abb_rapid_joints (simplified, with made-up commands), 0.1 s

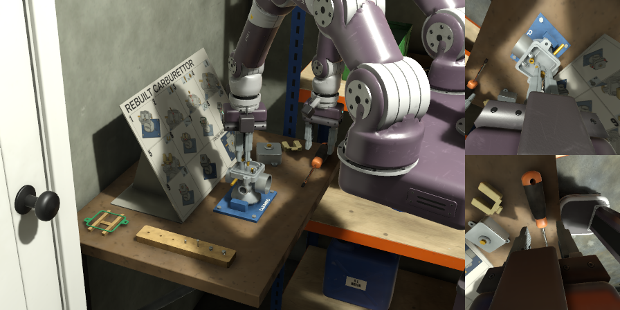R joints 18 47 34 96 4 3 59, 371 -291 63, -1 1 -100, -99 -15 0, 50. L joints -30 48 27 74 -1 30 160, 449 -31 129, -1 1 -100, 76 65 0, 8. Torso joints 834. Base. Camera -231 1104 852, 46 -74 -48, -84 -54 3
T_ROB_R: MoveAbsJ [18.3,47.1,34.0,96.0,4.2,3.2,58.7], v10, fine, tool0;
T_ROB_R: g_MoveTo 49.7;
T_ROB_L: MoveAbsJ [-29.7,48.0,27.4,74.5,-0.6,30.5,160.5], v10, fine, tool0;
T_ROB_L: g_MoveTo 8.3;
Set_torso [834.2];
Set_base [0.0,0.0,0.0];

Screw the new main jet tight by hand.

T_ROB_R: MoveAbsJ [18.4,47.0,34.1,96.0,4.3,3.2,58.6], v10, fine, tool0;
T_ROB_L: MoveAbsJ [-29.8,47.9,27.5,74.7,-0.6,30.4,159.6], v10, fine, tool0;
T_ROB_L: g_MoveTo 0.3;
Set_base [0.0,-0.2,0.0];
